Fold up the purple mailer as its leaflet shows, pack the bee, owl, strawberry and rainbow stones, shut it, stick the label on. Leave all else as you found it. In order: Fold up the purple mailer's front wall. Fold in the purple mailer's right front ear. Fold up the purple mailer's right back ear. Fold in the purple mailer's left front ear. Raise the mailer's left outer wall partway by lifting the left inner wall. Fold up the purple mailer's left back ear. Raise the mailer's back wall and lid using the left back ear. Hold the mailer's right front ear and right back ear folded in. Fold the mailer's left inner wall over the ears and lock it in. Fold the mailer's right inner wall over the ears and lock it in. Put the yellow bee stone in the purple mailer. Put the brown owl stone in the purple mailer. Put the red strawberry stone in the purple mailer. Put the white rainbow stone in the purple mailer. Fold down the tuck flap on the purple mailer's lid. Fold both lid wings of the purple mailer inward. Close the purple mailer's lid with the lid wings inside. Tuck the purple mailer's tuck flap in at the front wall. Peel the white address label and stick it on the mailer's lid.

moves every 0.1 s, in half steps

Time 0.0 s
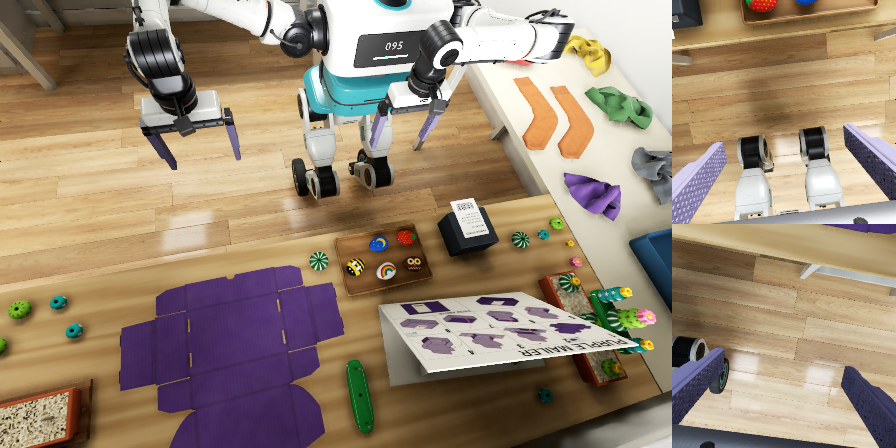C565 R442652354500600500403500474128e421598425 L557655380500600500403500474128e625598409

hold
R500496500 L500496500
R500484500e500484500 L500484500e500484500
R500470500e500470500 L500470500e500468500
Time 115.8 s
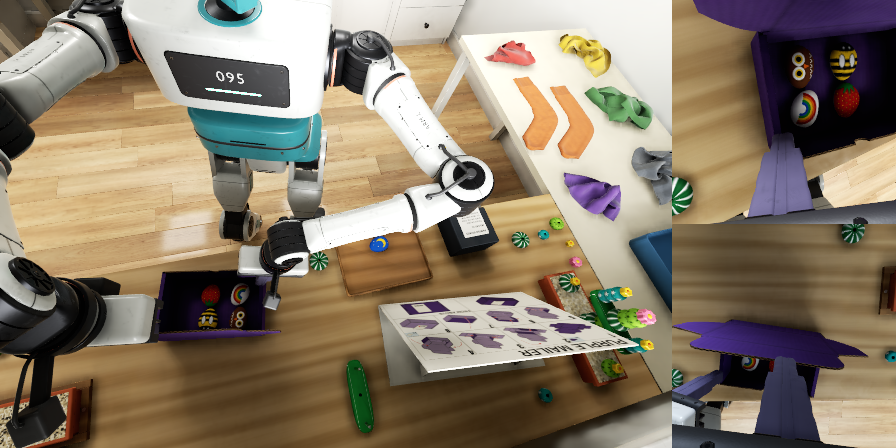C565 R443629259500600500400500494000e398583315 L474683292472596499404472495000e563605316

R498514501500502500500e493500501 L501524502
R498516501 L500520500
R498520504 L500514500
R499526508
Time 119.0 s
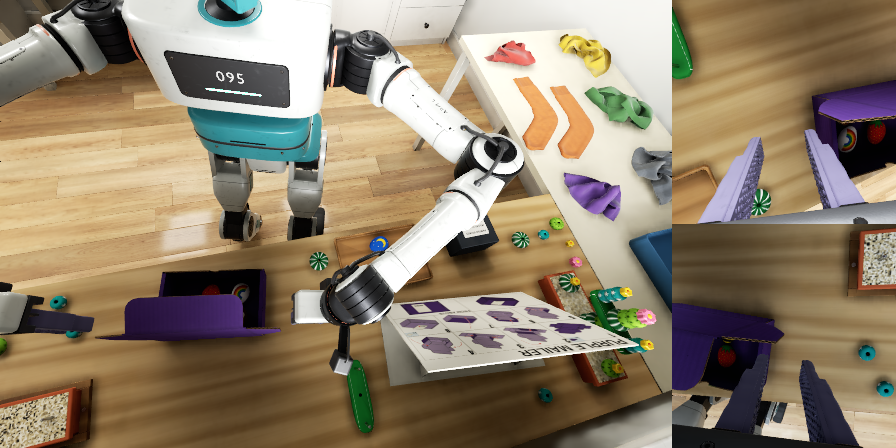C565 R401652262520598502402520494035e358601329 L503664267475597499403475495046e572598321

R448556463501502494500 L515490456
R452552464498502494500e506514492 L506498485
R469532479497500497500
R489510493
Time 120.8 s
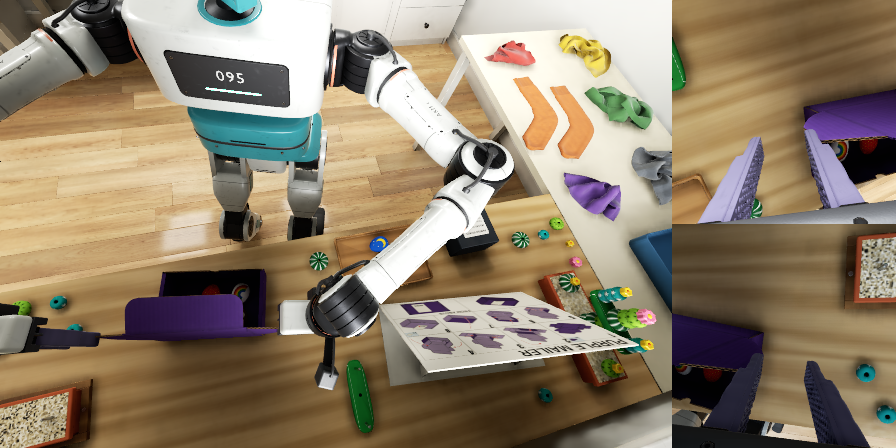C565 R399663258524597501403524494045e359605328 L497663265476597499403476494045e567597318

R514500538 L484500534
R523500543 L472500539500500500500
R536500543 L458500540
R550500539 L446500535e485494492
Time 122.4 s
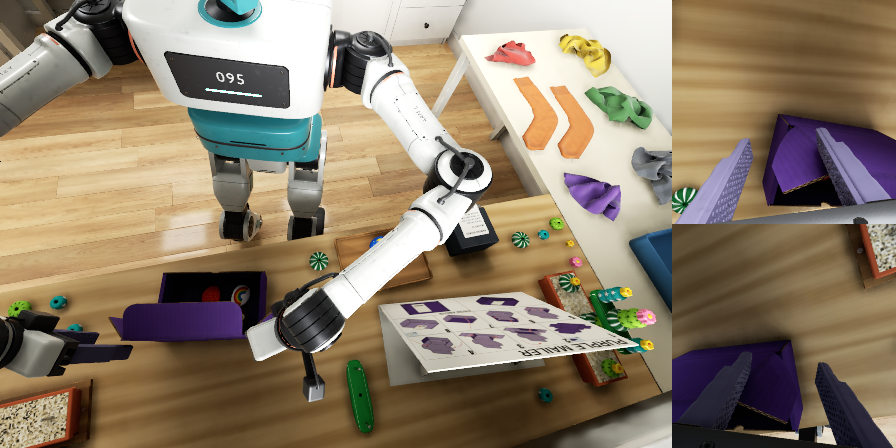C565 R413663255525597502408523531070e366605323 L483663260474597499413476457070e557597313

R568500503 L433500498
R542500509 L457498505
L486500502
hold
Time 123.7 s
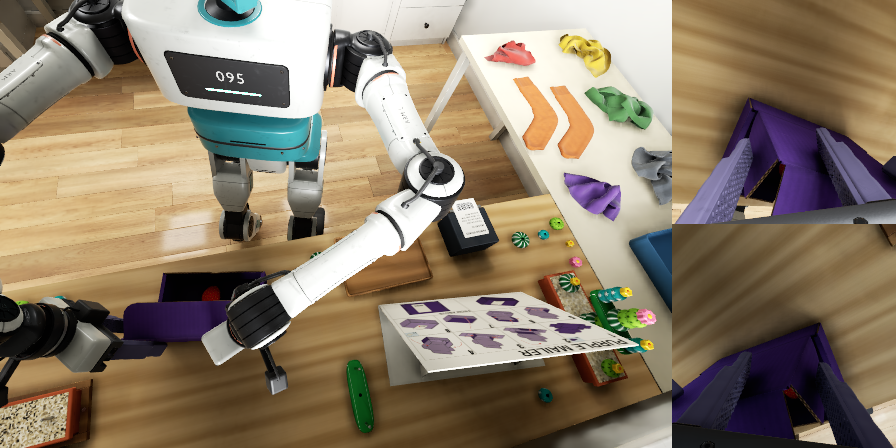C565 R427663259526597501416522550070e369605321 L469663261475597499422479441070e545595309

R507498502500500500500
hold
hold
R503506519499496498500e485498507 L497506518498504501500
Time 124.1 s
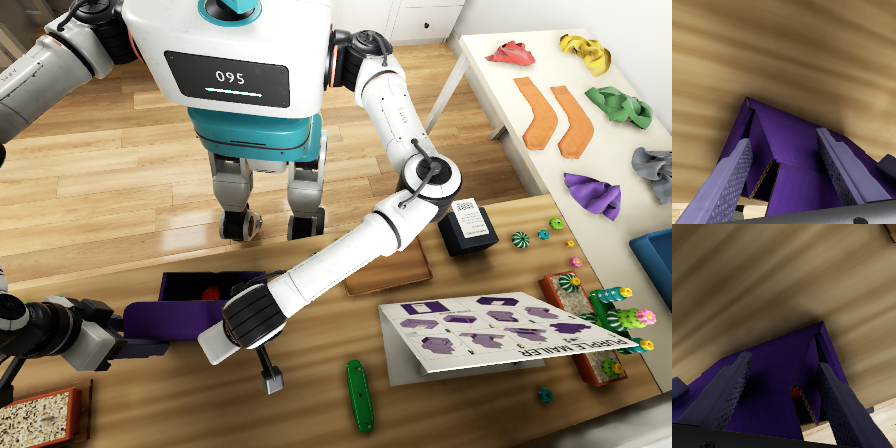C565 R428663259525597501416521550070e370605321 L468663261475597499422479442070e544595309

R503514534499492498500 L495514535497508503500
R502520540499490498500 L495522541497510503500
R501526538497492497500 L496528539498508501500
R501530536498494494500 L498532535498506504500
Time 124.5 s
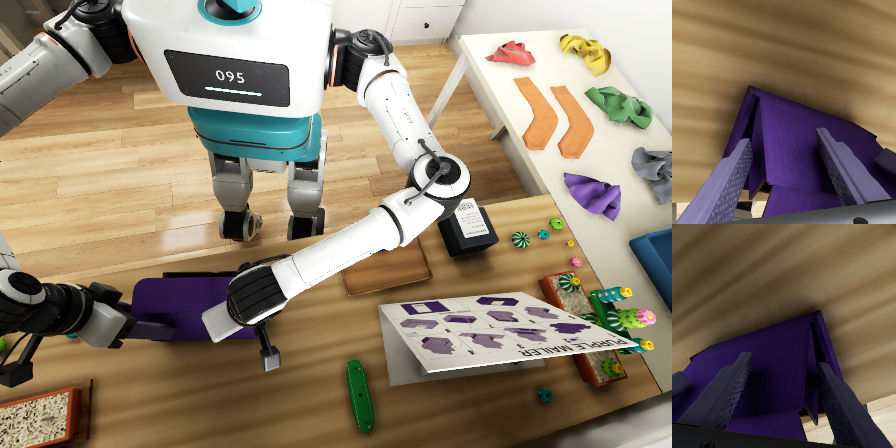C565 R428667267526596501413523544070e363607325 L467667269474596498418477447070e548596310

R500534534501494492500 L497534534499506508500
R500538528502496490500 L497538528501504510500
R499542524501498489500 L498540523501502510500
R498542517501502489500 L501540517502498512500
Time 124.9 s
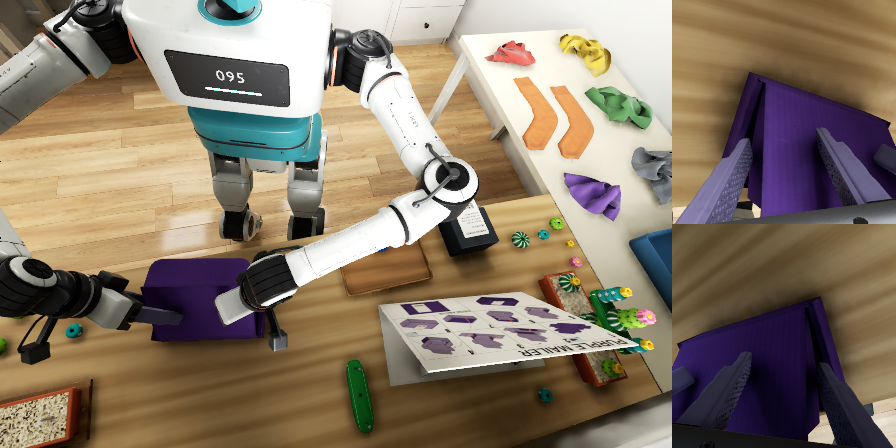C565 R428674273533594501414530542070e357613330 L467675275467594498419471450070e555601312

R497538513502502493500 L503534513501496510500
R498522501496486508500 L514500507
R498506491492468525500 L524462504496504498500
R497498487488458533500e545470460 L520428515491510495500e520452512
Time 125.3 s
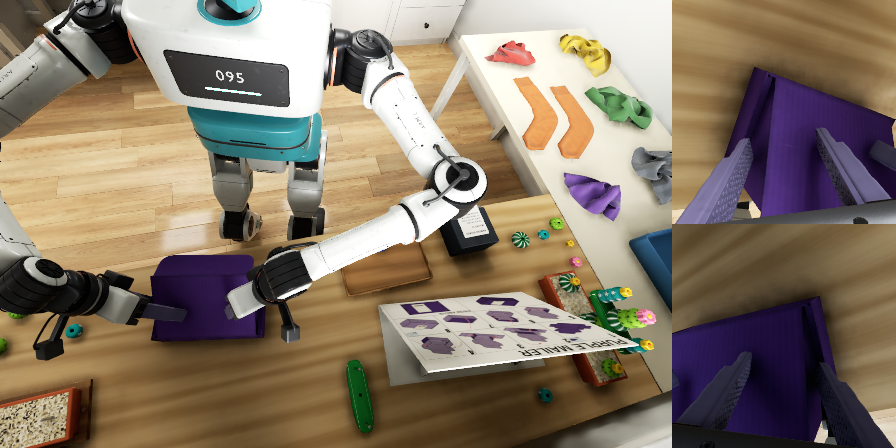C565 R428679274529596502409527532070e358614329 L469675277463593497420467450070e560602314

R497496487490460532500e543468464 L510420534487514490494
R495498491494476521500 L496428555483516488500
R496502495498490510500 L482442572483518488477
L467460579483518488500
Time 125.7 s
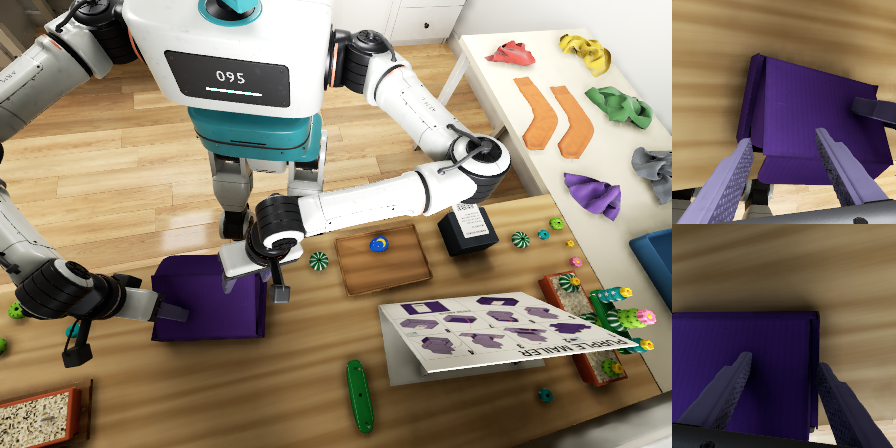C565 R428677272515599501402515512070e364610325 L469659289470595489413468464057e561590316

L454476580483518488460
L442498574483518488500
L432516565484516490474
L431534552489512493500
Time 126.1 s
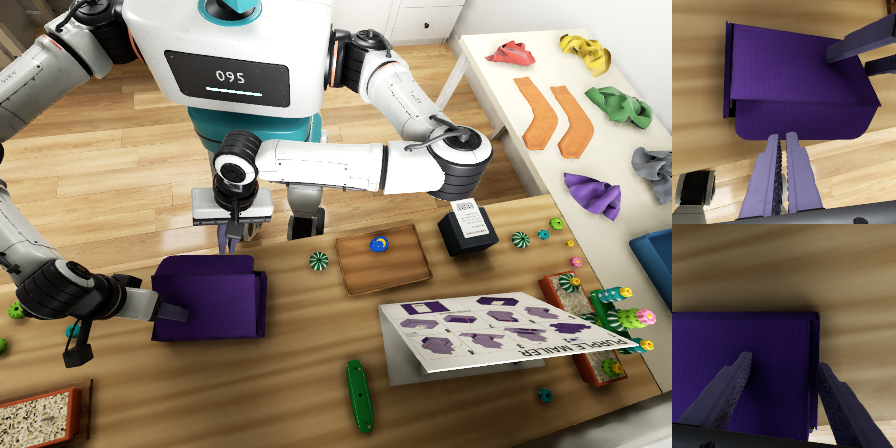C565 R428677272515599501402515512070e364610324 L456658305476595480406472480000e547583312

L440542540495506497500e418500483
L464528522497502500500
hold
L500502500
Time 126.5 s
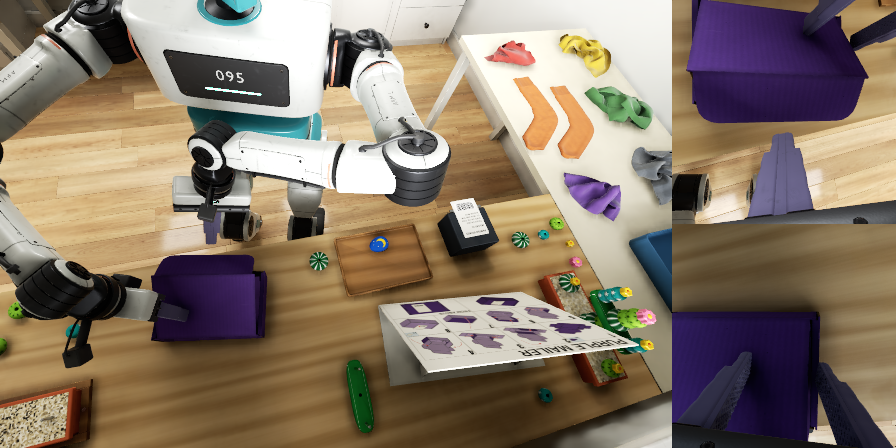C565 R428677272515599501402515512070e364609324 L448664310477595477405473483000e535583309

hold
L499504496
L502520483500502500500
L503540469
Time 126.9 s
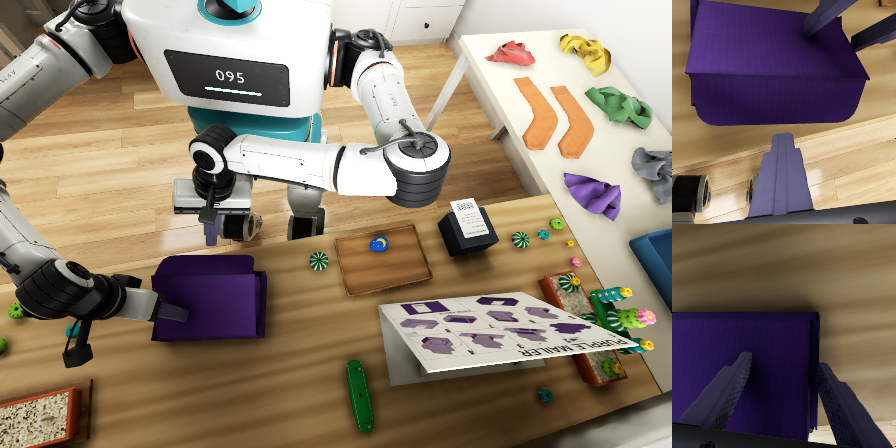C565 R428677272515599501402515512070e364609324 L448666308477595477405473484000e536585309

L502546467
L501542470500502500500
L501536470
L502530465
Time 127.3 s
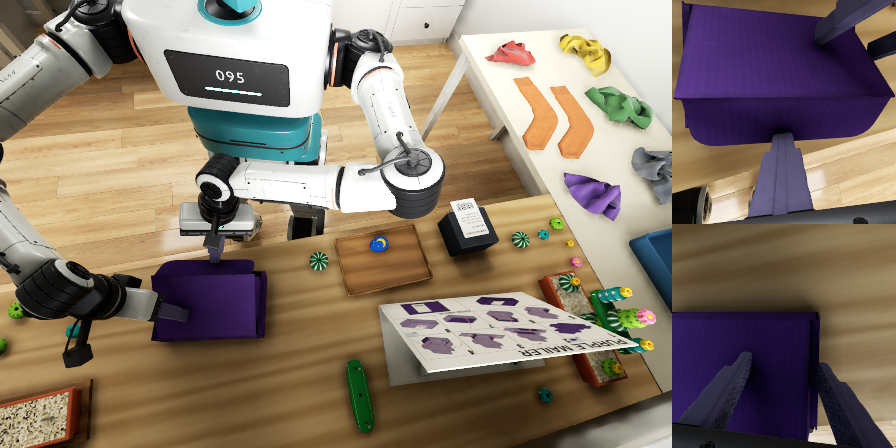C565 R428677272515599501402515512070e364609325 L449675302476595478405473485000e536591308

L501522460
R496504501 L501518463
R497512505500502503500 L500520482
R498518510 L500524500
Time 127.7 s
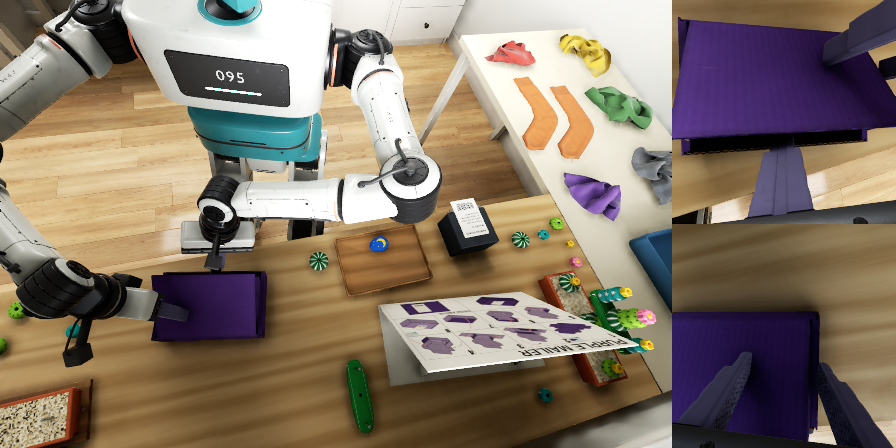C565 R428678273515599500402515513070e364610325 L449679296477595478405473485000e537594307

R496524511501502504500 L499524511
R495524509 L499522514
R497516505501500504500 L499514508
R497510503
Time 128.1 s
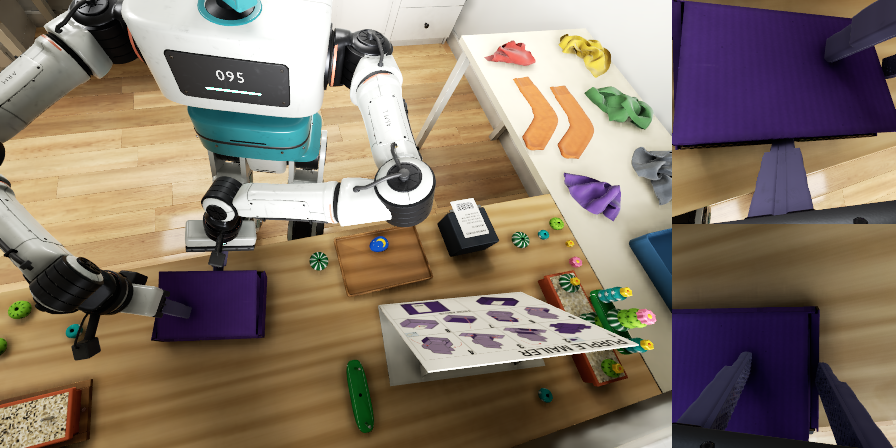C565 R428681274514599500402514514070e363611325 L449684298476595478405473485000e536597307

hold
hold
L508492519
R496506501501500504500 L519482536500500500500
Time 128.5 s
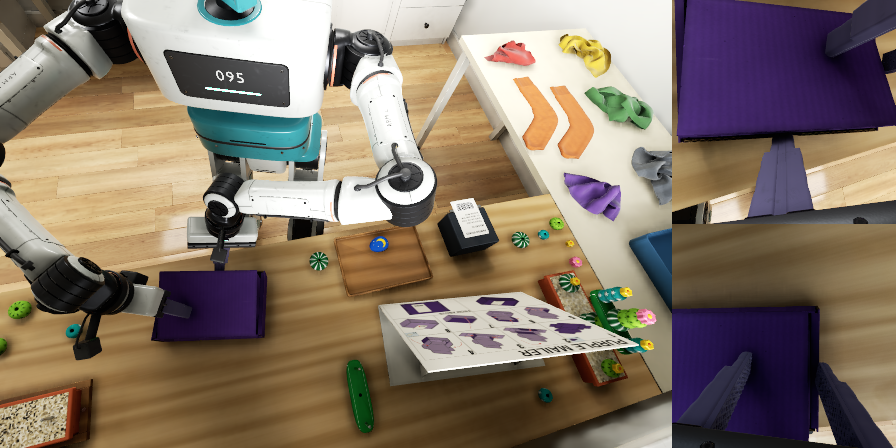C565 R428681274514599500402513514070e363611325 L450683301477595478405473485000e536596307

R497510503500500516500 L545472533506504498500
R495514504500500528500 L571466519512510493500
R497518503500500534500 L590462505517514489500
R497518500499500530500 L597460497518516487500
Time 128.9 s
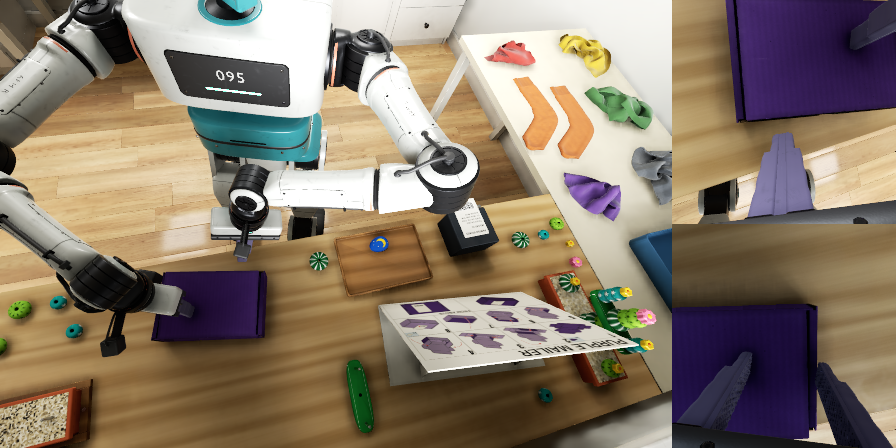C565 R428684275495600500401495513070e370610321 L466675304480597488403479490000e549591311

R497520500500500518500 L600460495519516489500e580476537
R496518498 L593462496519514489500
R496514498 L558476498512508493500
R496508498 L520492499505504496500
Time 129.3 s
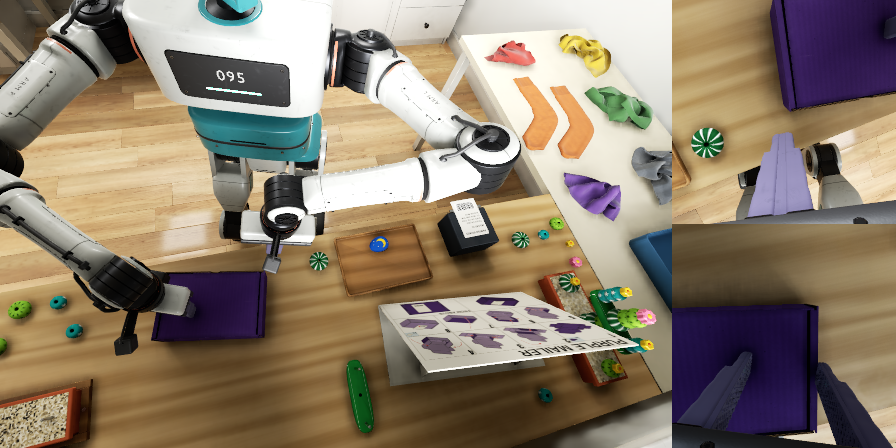C565 R428685275491600499401492513070e373610320 L481669304485599499401485496000e564588318

R496482498
R496452498
R499428498e500458497
R500430500
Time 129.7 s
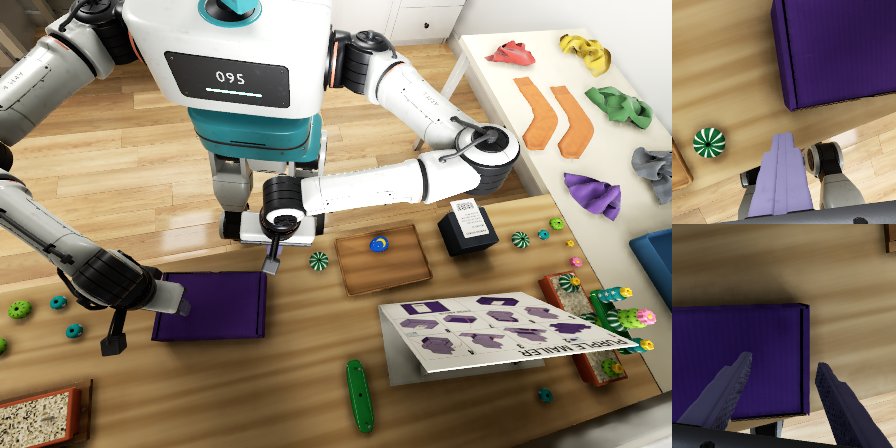C565 R427675275490600499401491514070e373605320 L481669304486599500401486497000e564588318

R499458498
R499486498
R500498500
hold
R497500497498496501467 L504498499500498500510
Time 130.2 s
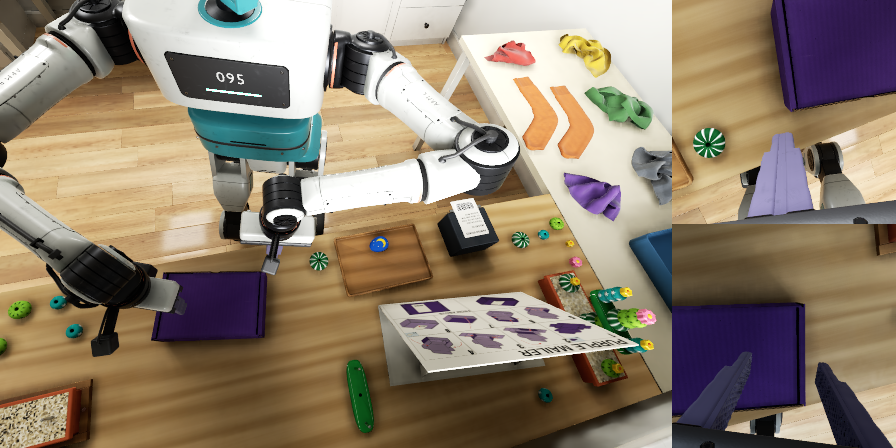C565 R427671275490600500401490514070e373603319 L481669304486599500401486497000e564588318

R479496484496480498500 L524484498497486505500
R459492469494462492460 L549470496495474512525
R447488461492452491460 L580480496491466518500
R444488458492450491460 L604500494491462520525e619530609
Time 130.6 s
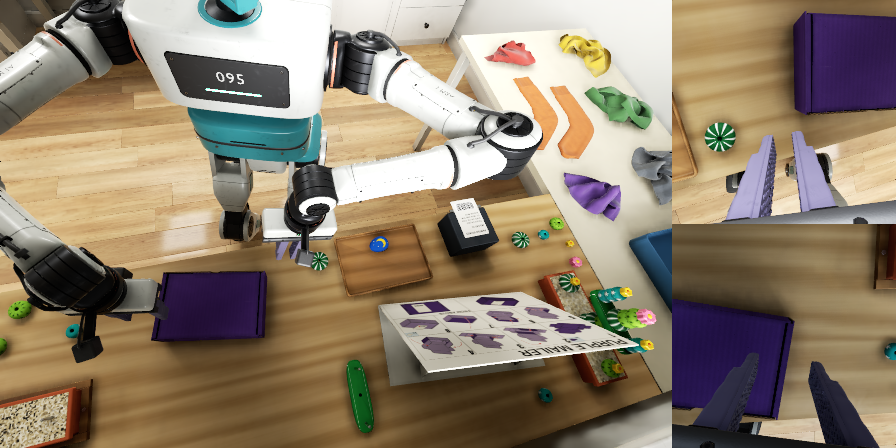C565 R420669269495600494401494490044e366603323 L492665303479597492404478481025e578589328

R444488455491450492473 L614512493491460520500e619542633
R443488456491448492500 L616512492491458520500e601552650
R441490458492448491500 L616512492491458520500e579556661
R443488456491448489500 L619510492491458520500
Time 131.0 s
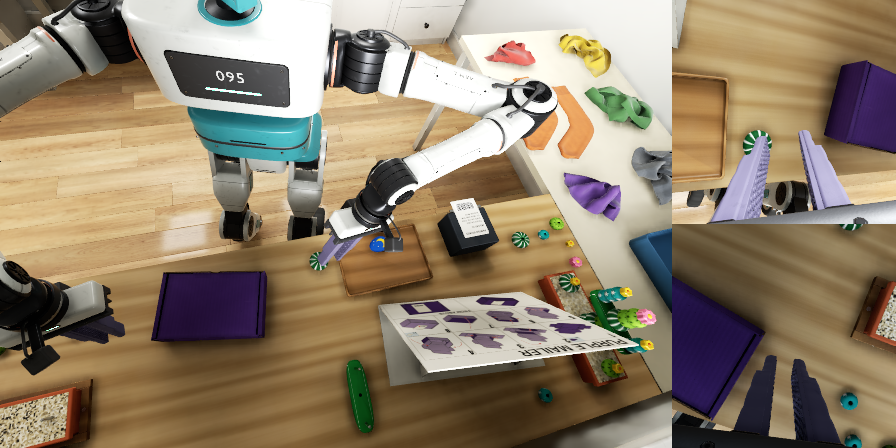C565 R407667260506599488412499453017e358603328 L517667302467592477420460456033e600600361

R442488455490448491500 L619510492491456520500
R438488453491448492500 L619512492491454520503
R431486445491448492500 L620512491489454522500e491542643
R427486444491452492500 L620512491489456522500e480542626
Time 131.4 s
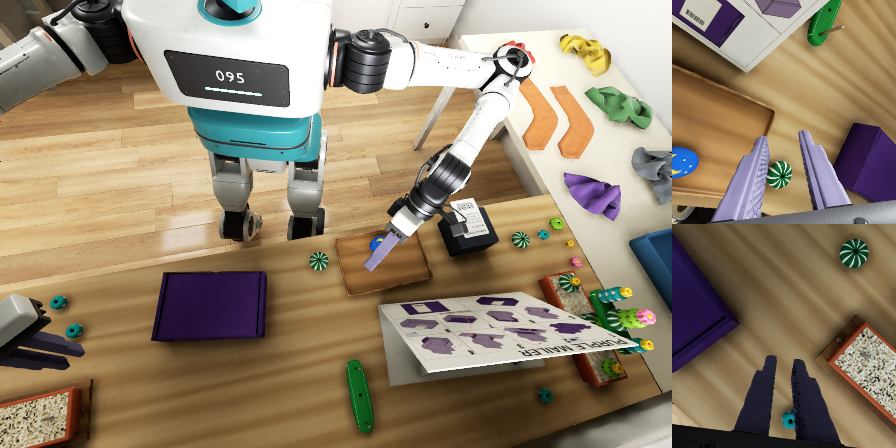C565 R394664249518597486436501423017e357604329 L542669301464583458446445436033e602609395

R454490463493470495500 L619510492489456522500
R484496487 L621510493491458520503
L621512493493462519500e476522559
L620512491493464516500e479526541
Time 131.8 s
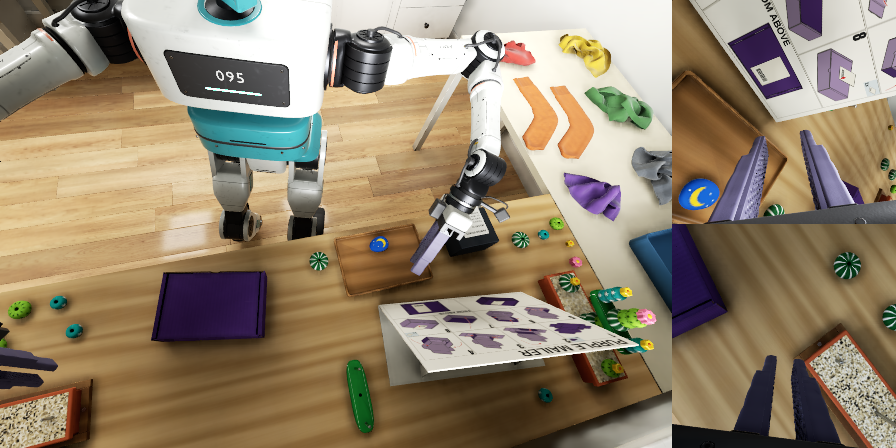C565 R388662244523596486447501415017e360604327 L569672299466574442477434429036e597615413

L619510490494466515500e485524528
L611510493495472512500e489524515
L570506496496484508500e495512504
Le498504501
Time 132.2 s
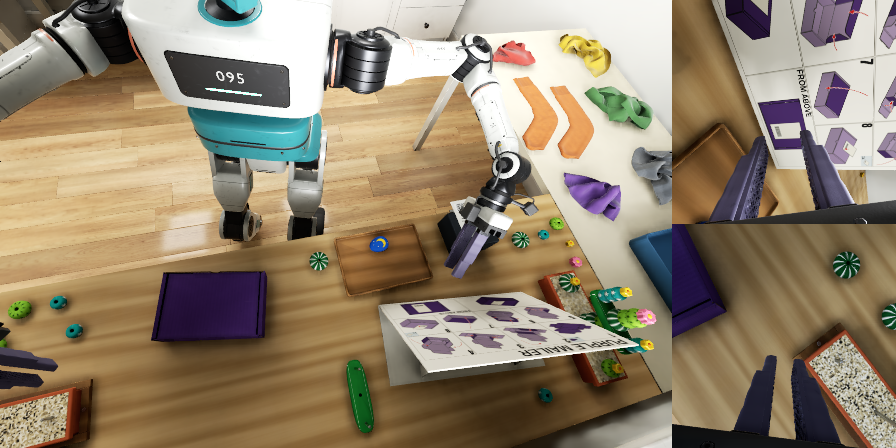C565 R388662244522597486446500416017e360604327 L591673298472568433498429429036e594620417

hold
hold
hold
L500500500
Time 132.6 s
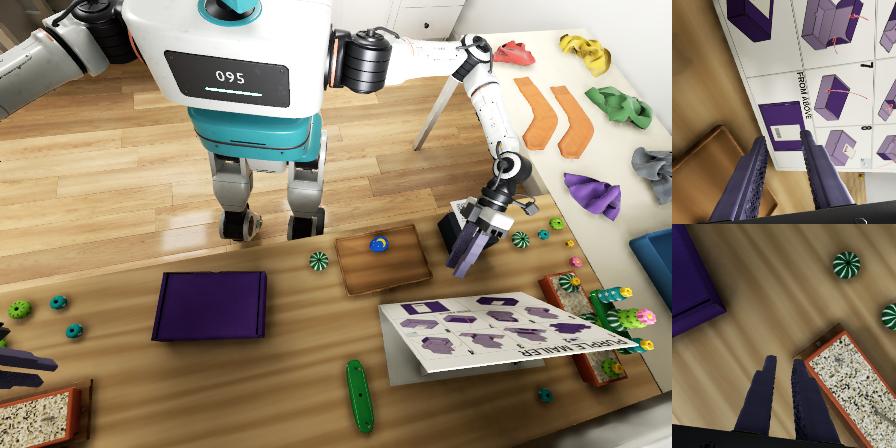C565 R388663244522597486446500416017e360604327 L591673298472568433498429429036e594620417

hold
hold
B496500504
B484500516
B468499532
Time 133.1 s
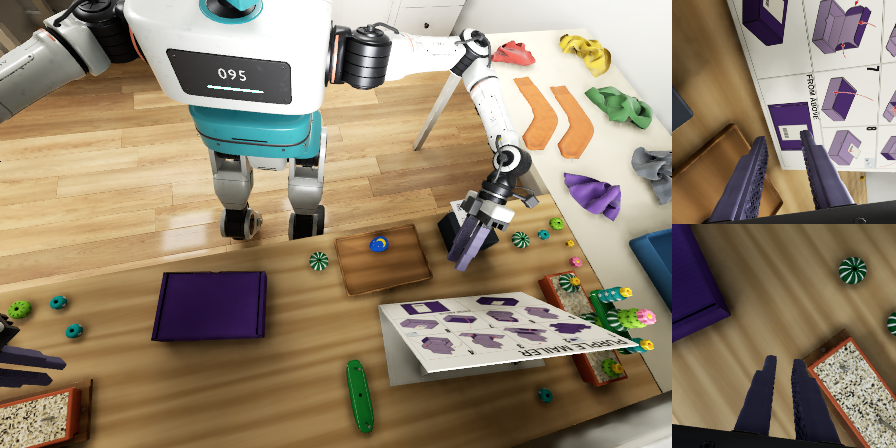C565 R393663246523597487449501414017e361604328 L594674306474569432500430429036e594620422

R503496503 L502498506 B455498545
R504496502 L502498506 B448498553
L501500502500498500500 B447498553
B453498547
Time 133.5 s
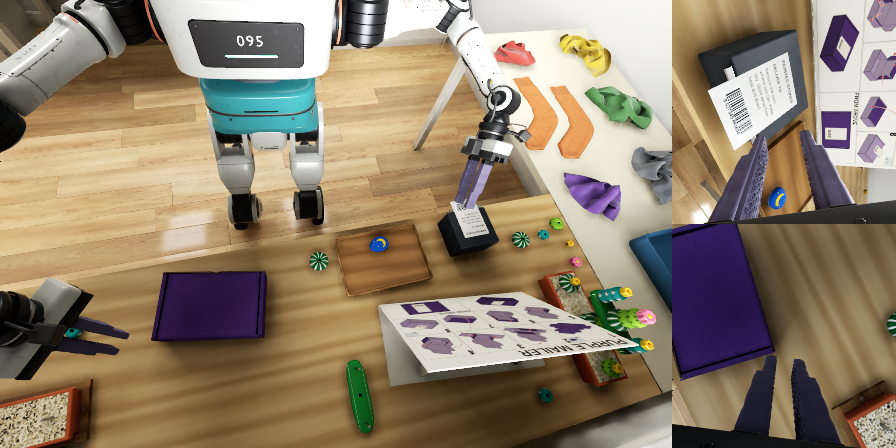C565 R417662259524597491463500407017e373604334 L607674350485568429512429430036e589620462

B464498536
B481499520
R497504497
R496504495 L499502493
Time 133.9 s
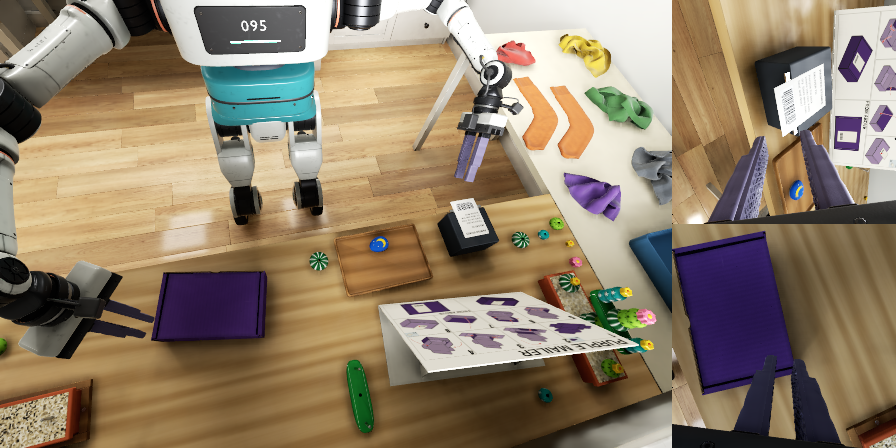C565 R424663264525597492468500405017e378604338 L609673364489568428516429431036e584620481

hold
L498500501
hold
hold
hold
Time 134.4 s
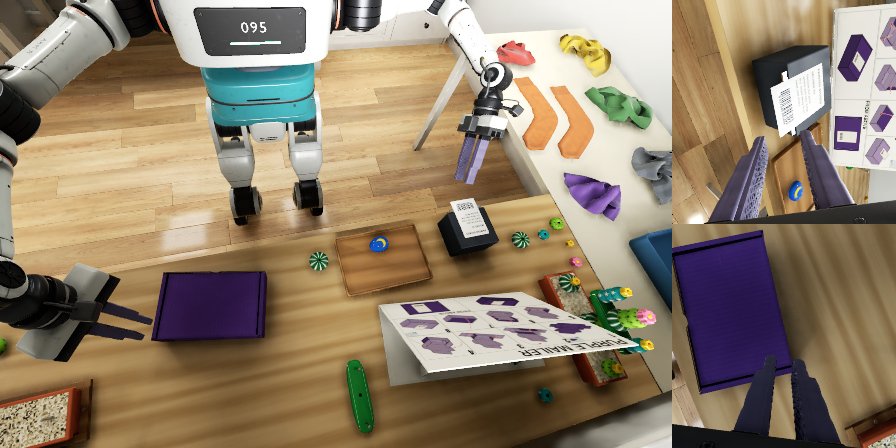C565 R424663263525597492468500405017e377604338 L609673363489568428515430431036e584620480

hold
L505518491
L512536483500498500500
L513540478
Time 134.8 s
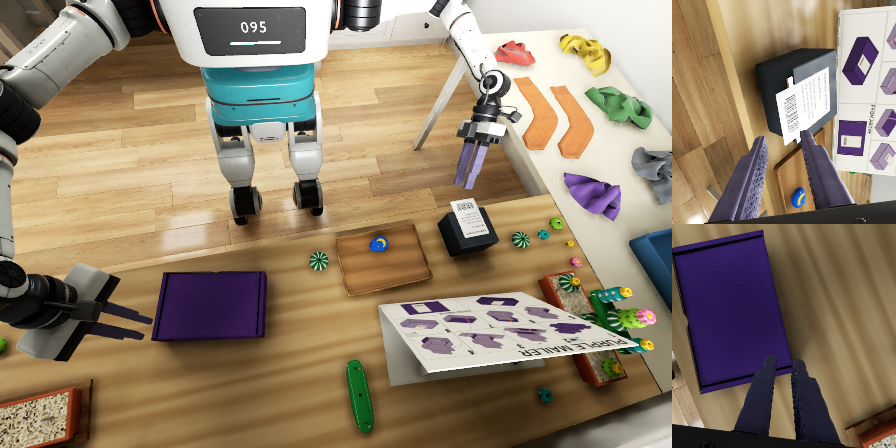C565 R424663263525597492468500405017e377604338 L610678361490569428516430431036e586620478

L511534478499498498500
L508528478
L505524478
L505522478
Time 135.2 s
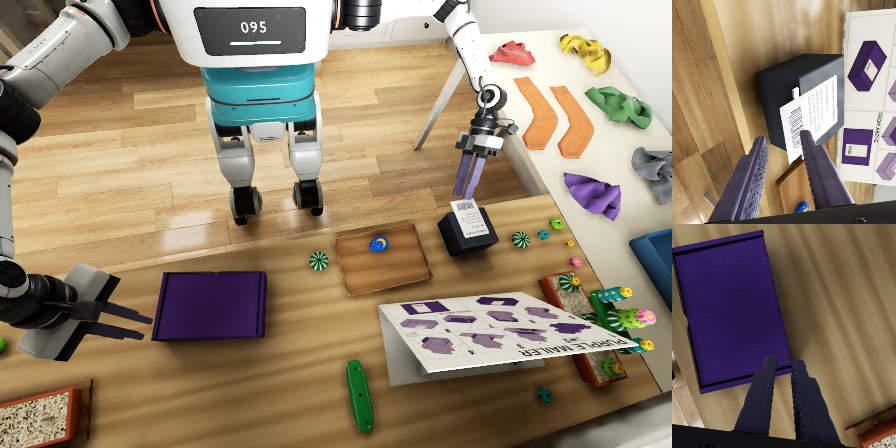C565 R424663263525597492468500405017e377604338 L612684356490568427516429431036e589619473

L506520479500498500492e512506477
L505506481
L503490485500500500485
L503484487
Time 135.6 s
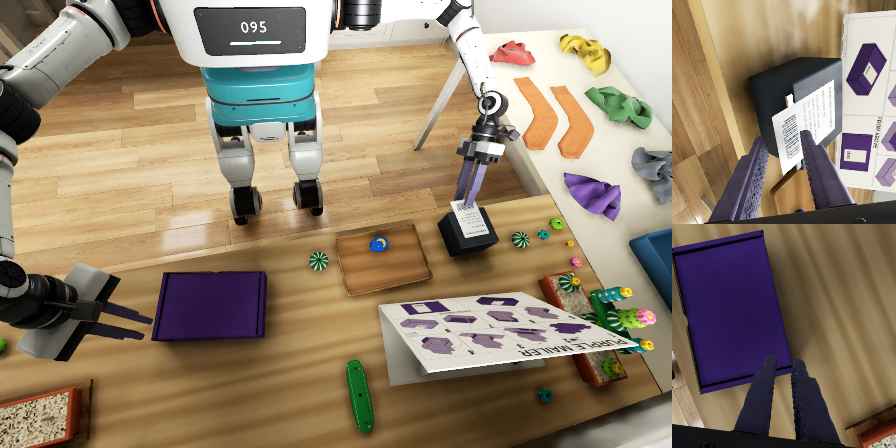C565 R424663263525597492468500405017e377604338 L613685352491568427516429431028e592620469

L503484487500500500478
L503484485
L503486485
L503490487
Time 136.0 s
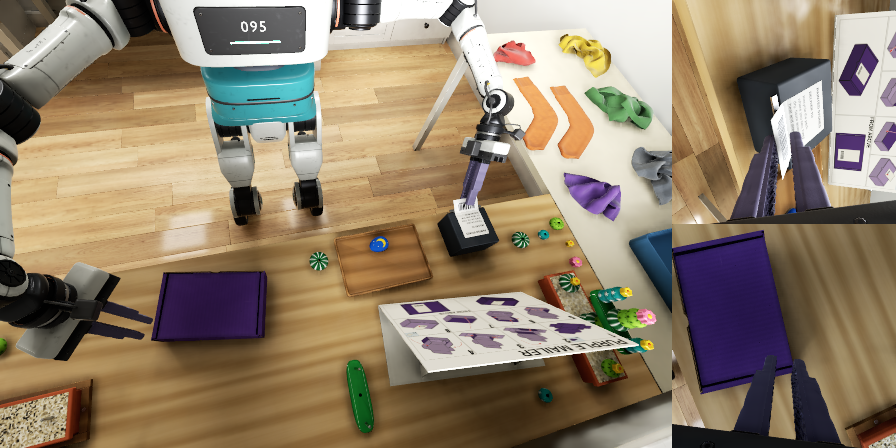C565 R424662264525597492468500405017e377604338 L613681350490568428516429431014e593618467

L502498490500500500485
hold
L500506497
hold
L500506497
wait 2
